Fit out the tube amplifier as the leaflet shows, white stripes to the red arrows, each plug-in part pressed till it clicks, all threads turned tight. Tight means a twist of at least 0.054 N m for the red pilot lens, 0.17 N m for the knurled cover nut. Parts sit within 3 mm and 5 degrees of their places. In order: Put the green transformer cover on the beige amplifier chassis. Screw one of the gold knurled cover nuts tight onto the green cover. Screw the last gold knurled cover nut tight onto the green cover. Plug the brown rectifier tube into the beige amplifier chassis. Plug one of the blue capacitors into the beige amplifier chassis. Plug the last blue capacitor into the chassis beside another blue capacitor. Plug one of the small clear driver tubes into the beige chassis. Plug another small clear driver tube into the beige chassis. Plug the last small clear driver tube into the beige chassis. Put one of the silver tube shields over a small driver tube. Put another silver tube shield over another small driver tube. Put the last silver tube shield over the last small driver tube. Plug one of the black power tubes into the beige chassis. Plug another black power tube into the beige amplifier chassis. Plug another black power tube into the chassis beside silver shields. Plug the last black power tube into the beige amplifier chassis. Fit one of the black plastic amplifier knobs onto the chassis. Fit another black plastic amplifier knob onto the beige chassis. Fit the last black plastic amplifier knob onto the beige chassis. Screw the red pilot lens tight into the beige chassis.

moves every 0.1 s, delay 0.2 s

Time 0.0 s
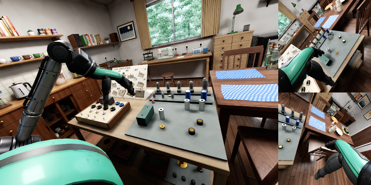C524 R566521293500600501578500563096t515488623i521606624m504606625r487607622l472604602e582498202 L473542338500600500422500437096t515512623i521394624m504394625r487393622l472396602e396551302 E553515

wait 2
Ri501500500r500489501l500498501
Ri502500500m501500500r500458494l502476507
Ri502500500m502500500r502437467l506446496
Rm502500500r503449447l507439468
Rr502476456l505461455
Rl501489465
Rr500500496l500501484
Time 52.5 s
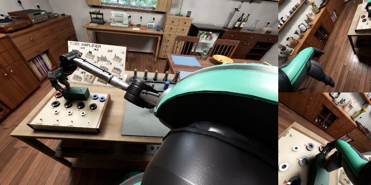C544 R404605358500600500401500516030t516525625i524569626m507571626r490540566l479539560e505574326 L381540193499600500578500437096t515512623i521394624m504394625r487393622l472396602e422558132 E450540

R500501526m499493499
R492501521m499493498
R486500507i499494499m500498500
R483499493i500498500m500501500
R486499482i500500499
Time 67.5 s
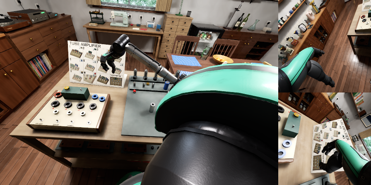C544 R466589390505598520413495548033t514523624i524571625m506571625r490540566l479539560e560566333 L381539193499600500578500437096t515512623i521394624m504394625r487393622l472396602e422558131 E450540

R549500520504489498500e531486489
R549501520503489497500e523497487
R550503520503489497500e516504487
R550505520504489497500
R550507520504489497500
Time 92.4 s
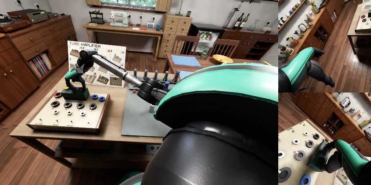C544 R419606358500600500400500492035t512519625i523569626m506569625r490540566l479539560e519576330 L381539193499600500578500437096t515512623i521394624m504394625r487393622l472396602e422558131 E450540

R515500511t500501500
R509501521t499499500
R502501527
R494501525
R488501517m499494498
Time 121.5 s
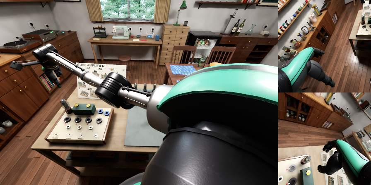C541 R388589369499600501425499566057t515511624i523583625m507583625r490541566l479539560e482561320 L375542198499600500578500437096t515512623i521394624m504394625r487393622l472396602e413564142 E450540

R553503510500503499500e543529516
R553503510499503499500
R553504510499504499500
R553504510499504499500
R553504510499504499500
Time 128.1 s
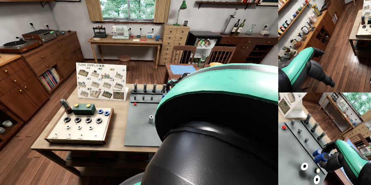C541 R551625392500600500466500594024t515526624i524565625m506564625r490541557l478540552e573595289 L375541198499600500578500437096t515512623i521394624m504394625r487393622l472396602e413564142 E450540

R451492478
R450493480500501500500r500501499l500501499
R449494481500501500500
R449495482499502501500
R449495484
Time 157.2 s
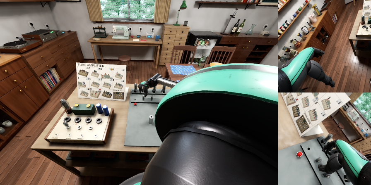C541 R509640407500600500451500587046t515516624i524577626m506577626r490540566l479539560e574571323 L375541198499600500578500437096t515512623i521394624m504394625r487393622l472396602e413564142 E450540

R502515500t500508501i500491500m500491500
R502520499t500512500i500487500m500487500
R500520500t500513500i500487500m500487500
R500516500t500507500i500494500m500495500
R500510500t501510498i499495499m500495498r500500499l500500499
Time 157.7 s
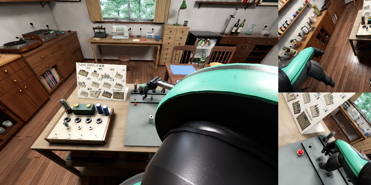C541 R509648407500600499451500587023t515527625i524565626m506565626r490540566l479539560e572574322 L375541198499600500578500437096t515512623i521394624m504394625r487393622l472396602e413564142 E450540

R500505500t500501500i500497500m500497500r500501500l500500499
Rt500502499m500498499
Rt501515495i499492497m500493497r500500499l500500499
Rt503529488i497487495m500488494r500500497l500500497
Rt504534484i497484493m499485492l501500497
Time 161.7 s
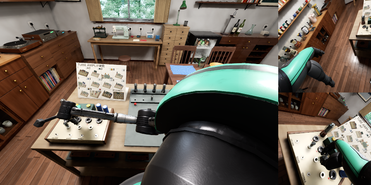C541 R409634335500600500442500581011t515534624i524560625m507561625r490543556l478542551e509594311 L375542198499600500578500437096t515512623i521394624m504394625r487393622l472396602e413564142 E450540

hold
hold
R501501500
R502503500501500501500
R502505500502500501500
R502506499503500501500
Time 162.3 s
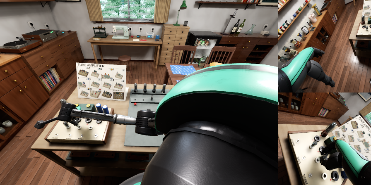C541 R409635335499600501442499581011t515534624i524560625m507561625r490543556l478542551e510594311 L375542198499600500578500437096t515512623i521394624m504394625r487393622l472396602e413564142 E450540

R501505499t502520492m499489495
R500505500
R500506500
R500506499
R500505499t502521492i497488496
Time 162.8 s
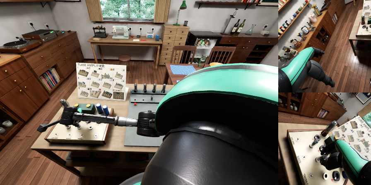C541 R409638335498600503442496581011t516534624i524560625m506561625r490543556l478542551e511595310 L375542198499600500578500437096t515512623i521394624m504394625r487393622l472396602e413564142 E450540

R500505500i497488495m499488494
R501506500t502522491
R501508500
R501510500500500499500t503525490i498487495m500488495
R502512500t503529487i498485494m500486494
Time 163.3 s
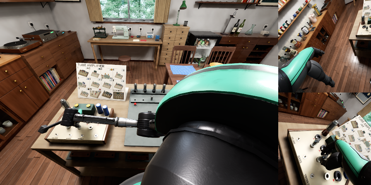C541 R408639336498600504442496581011t515534624i523559625m505560624r490543556l478542551e510595310 L375541198499600500578501437096t515512623i521394624m504394625r487393622l472396602e413564143 E450540

R502513500t504531486i497484494m500485493
Rt504532485
hold
hold
R501506501t503522491i498489496m500489496
R501501501t501507498i500497499m500497499
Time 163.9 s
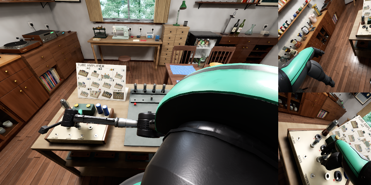C541 R408640336497600504442495581010t515535623i523559625m505560624r490543556l478542551e510595310 L375541198499600500578501437096t515512623i521394624m504394625r487393622l472396602e413564143 E450540

R501500501t500499500i500501500m500500499
R501499500t500499500i500501500m500501500
R501493500t500499500i500502500m500502500e500497505
R501484500t500498500i500502500m500502500
R503473502t500493500i500506500m500506500r500499502l500499501
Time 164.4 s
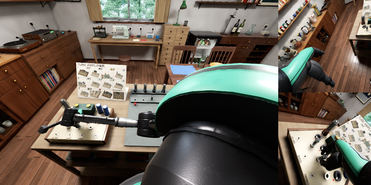C541 R409637335499600504442496581016t515532624i524563625m505563625r490543556l478542551e511595310 L375541198499600500578500437096t515512623i521394624m504394625r487393622l472396602e413564142 E450540

R507466505t500487500i500513499m501512500r500500504l500498504
R520468512500501500500t500486501i500513500m501513501r500499504l501497504
R534474520r500498507l501499505
R542482525499501499500
R546488528499501499500r500499505l500500502
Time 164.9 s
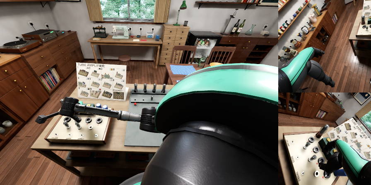C541 R418623340498600504443496582043t515518624i524576625m506576625r490541561l479539555e518593316 L375542198499600500578500437096t515512623i521394624m504394625r487393622l472396602e414564142 E450540

R547493528l500500502e543493514
R546495528499501500500e544491512
R546497528499502500500l500500502e543489509
R547499528500502499500
R547500528
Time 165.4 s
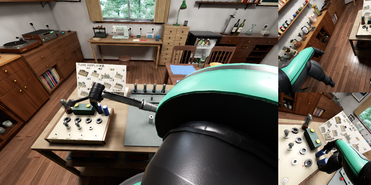C541 R442619355498600502445497583046t515516625i524577625m506577626r490540566l478539558e541590322 L375542198499600500578500437096t515512623i521394624m504394625r487393622l472396602e413564142 E450540

R546502527
R546503527499501500500
R546504528499502500500
R546504528
R546505527500501499500
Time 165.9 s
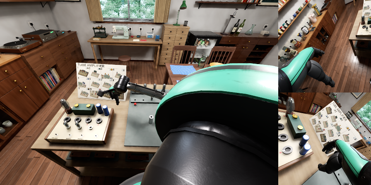C541 R468621371499600501446498584046t515516625i524577625m506577626r490540566l478539559e563580323 L375542198499600500578500437096t515512623i521394624m504394625r487393622l472396602e413564142 E450540

R545507527
R545508528500501499500
R546508528500502500500
R546509527
R546511527500501499500
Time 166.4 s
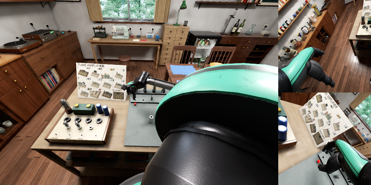C541 R493625386499600501448499586046t515516625i524577625m506577626r490540566l478539559e579570320 L375542198499600500578500437096t515512623i521394624m504394625r487393622l472396602e413564142 E450540

R545513527500502499500
R544514527
R543516526e505494499
R538517523500501499500
R531518518500502499500
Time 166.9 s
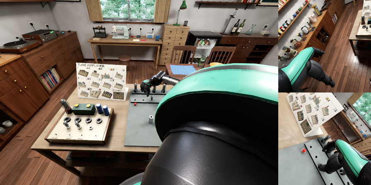C541 R517632401499600500450499586046t515516625i524577625m506577626r490540566l478539559e584567317 L375542198499600500578500437096t515512623i521394624m504394625r487393622l472396602e413564142 E450540

R520517512
R512516507
R505509503
hold
hold
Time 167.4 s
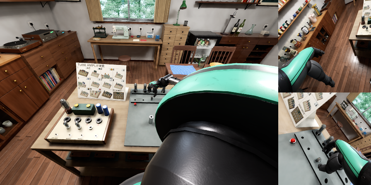C541 R527640407500600500451500587046t515516625i524577625m506577626r490540566l478539559e582567317 L375541198499600500578500437096t515512623i521394624m504394625r487393622l472396602e413564142 E450540

hold
hold
R500508500t500506500i500495500m500494500
R501515500t500512500i500489500m500488500
R501519500t500513500i500488500m500488500
R500521500t500512500i500488500m500487500
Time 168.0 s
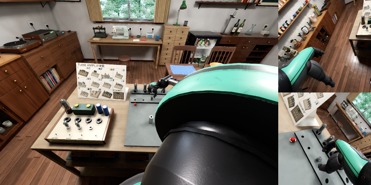C541 R527644406500600500451500587036t515521625i524572625m506572626r490540566l478539559e582569318 L375541198499600500578500437096t515512623i521394624m504394625r487393622l472396602e413564142 E450540

R500516500t500504499i500498500m500497499l501500500
R500509500t501515496i499493498m500492497r500500498l501500499
R501505500t500499500i500496500m501497500r500500501l501500500
R501502500t501511497i499493498m500493498r500500499l500500499
Rt503524490i498488496m499488495r500500497l500500498
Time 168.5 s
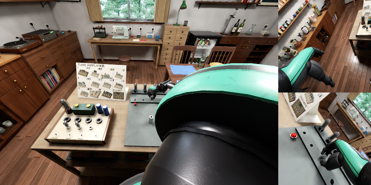C541 R527651407500600500451500587014t515533624i524562625m506561625r490540565l479539559e579572318 L375542198499600500578500437096t515512623i521394624m504394625r487393622l472396602e413564142 E450540

Rt504535483i497485493m499485491r500500497
Rm499485492r500500497l501500497
Rt504532485i497484494r500500497
Rm500484492l501501498
R500500500t503531485r500500497l500501498
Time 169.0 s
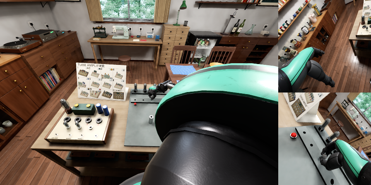C541 R527651406500600500451500587010t516535623i523561625m504559624r490540562l479539556e579572318 L375542198499600500578500437096t515512623i521394624m504394625r487393622l472396602e413564142 E450540

R500497500t503530486l500500498
R499492500t502529487i498484494m499485493r500501497l500500498
R499486500t501527488i498485494m498486493l500501498
R498481499t501525490i498486495
R494478495500497500500t501523491i498487496m499487494r500501498l500501499
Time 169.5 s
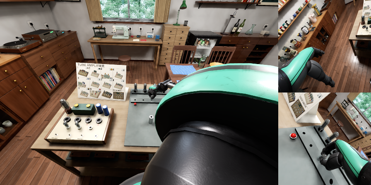C541 R527648406500600500451500587011t516535623i524561625m507560625r490541558l479540552e580570317 L375541198499600500578500437096t515512623i521394624m504394625r487393622l472396602e413564142 E450540

R487475491500494500500t501522491l500501499
R477476484499492500500i497488496m500488495r499501499
R468478478499490500500t501521492i497490496m499489495r499502499
R461481474500488500500t500519493e502492503
R458483471500488500500t500518493i498490496m499490495
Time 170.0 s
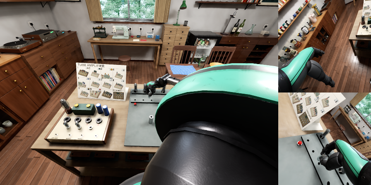C541 R518636400500600500441500581011t516534624i524561625m507560625r490542556l478542551e584566317 L375541198499600500578500437096t515512623i521394624m504394625r487393622l472396602e413564142 E450540

R458485470499488500500t500518494
R458487470499488500500t501520492
R457488470499488500500t502524490i498488495m499488494
R457490470499488501500t502525490
R457491470500488501500t502528488i498486495m499486493
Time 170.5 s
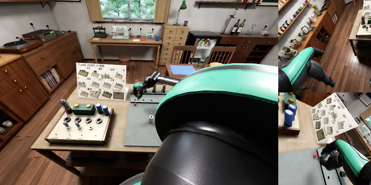C541 R492627382501600500423500564011t516534624i524560625m506559625r490543556l478542551e582563321 L375542198499600500578500437096t515512623i521394624m504394625r487393622l472396602e413564142 E450540

R457491470500488501500t502530487i497485495m500485493
R457492470500488500500
R457494470499488500500t502528487i497486494
R456496469499488501500t502525489i498487495m498486493
R457497470500488501500t501522491i498489496m498488494
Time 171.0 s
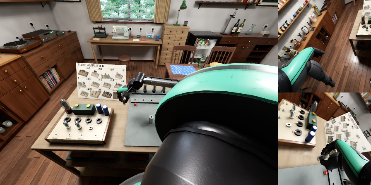C541 R471624367501600500412501547011t516534624i524560625m507560625r490543556l478542551e572566328 L375542198499600500578500437096t515512623i521394624m504394625r487393622l472396602e413564142 E450540

R457498470500488501500t501520492
R457499470500489500500m500489495
R456501469500489500500i498490496
R456504469500488501500
R458508471500488501500
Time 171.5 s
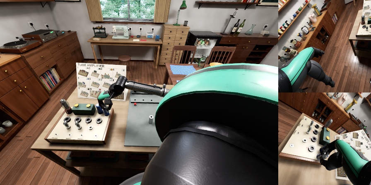C541 R445623348501600500403501524011t516534624i524561625m506560625r490543556l478542551e554580328 L375542198499600500578500437096t515512623i521394624m504394625r487393622l472396602e413564142 E450540

R461511472500489501500t501522491i498489496m499488494
R467516477500490501500t502523491i498488496m499487494
R475519482500492500500t502524490
R485519489500495500500
R494516495500497501500
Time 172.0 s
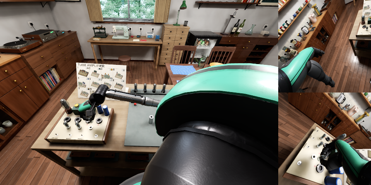C541 R427631335501600500400501505011t516534623i524560625m506559625r490543556l478542551e536587326 L375542198499600500578500437096t515512623i521394624m504394625r487393622l472396602e413564142 E450540

R499510499
Rt501523491
hold
hold
Rt501522491m500488494
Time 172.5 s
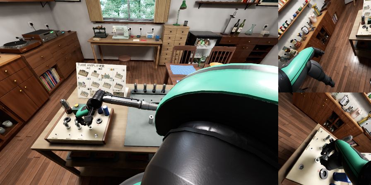C541 R427635335500600500400500503011t516534624i524560625m506559625r490543556l478542551e534588324 L375542198499600500578500437096t515512623i521394624m504394625r487393622l472396602e413564142 E450540

R500502501500500501500
R501504501500500502500
R502505501500500503500
R502505501500500503500
R502506501500500502500t501521492i497489496
R501505501
